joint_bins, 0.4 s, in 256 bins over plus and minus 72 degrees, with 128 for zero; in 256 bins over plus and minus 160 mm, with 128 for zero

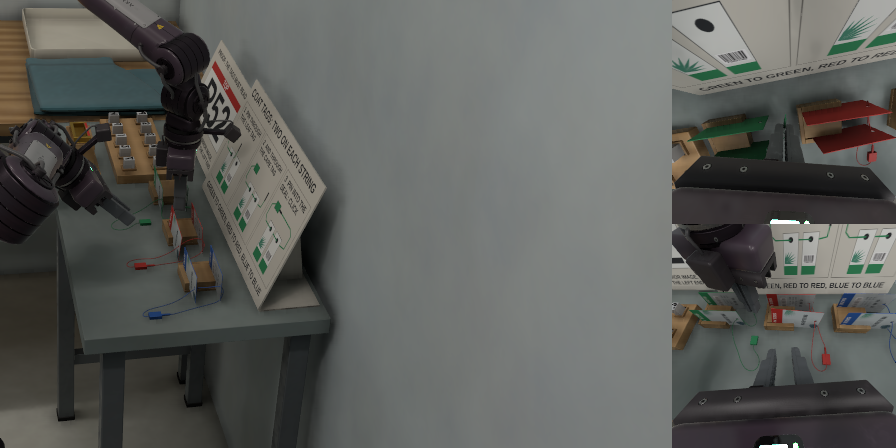R joints 52 40 -94 117 -11 -70 98, 463 -41 66, 70 10 -71, 14 -99 0, 21. L joints 85 2 -114 52 -68 10 129, 575 35 40, 0 0 -100, -25 -97 0, 3. Torso joints 719. Base. Camera 200 -1716 1050, 32 81 -50, 95 -30 12

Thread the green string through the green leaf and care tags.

128 128 128 128 128 128 128 49 130 139 128 144 130 124 135 11 128 128 128 128
